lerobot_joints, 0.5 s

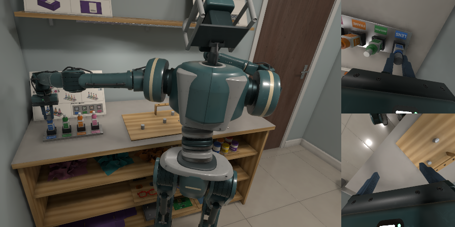R joints 91 14 -79 96 -88 101 -98, 416 2 256, 0 0 -100, 0 100 0, 110. L joints 95 111 -109 52 98 -77 -28, 88 787 115, 0 0 -100, -52 86 0, 22. Torso joints 443. Base. Camera -767 36 663, 89 11 -44, 17 -98 8
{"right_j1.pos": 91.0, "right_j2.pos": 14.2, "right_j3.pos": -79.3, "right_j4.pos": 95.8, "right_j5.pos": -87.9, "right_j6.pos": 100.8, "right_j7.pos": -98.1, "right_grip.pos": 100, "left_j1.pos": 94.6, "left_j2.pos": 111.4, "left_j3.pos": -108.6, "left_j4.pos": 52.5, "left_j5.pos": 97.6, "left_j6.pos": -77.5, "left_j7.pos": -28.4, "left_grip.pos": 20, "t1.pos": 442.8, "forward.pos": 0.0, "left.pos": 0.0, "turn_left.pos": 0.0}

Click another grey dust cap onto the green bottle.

{"right_j1.pos": 91.0, "right_j2.pos": 14.1, "right_j3.pos": -79.2, "right_j4.pos": 95.7, "right_j5.pos": -87.9, "right_j6.pos": 100.9, "right_j7.pos": -98.1, "right_grip.pos": 100, "left_j1.pos": 94.4, "left_j2.pos": 111.3, "left_j3.pos": -108.2, "left_j4.pos": 52.2, "left_j5.pos": 97.8, "left_j6.pos": -78.1, "left_j7.pos": -28.6, "left_grip.pos": 36, "t1.pos": 442.7, "forward.pos": 0.1, "left.pos": 0.1, "turn_left.pos": 0.0}
